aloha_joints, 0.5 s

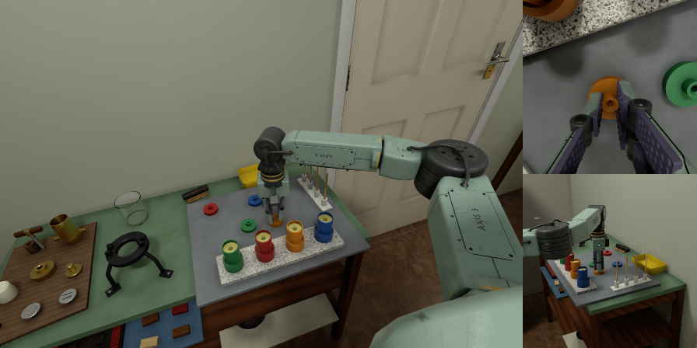R joints 25 96 -91 96 -85 89 -109, 715 208 43, 0 0 -100, 0 100 0, 14. Torso joints 582. Base. Camera 184 201 596, 80 6 -60, 1 -100 -8
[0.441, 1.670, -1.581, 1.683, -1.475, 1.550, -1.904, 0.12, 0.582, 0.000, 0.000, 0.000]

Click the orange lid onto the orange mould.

[0.485, 1.770, -1.464, 1.730, -1.358, 1.642, -1.881, 0.07, 0.582, 0.000, 0.000, 0.000]
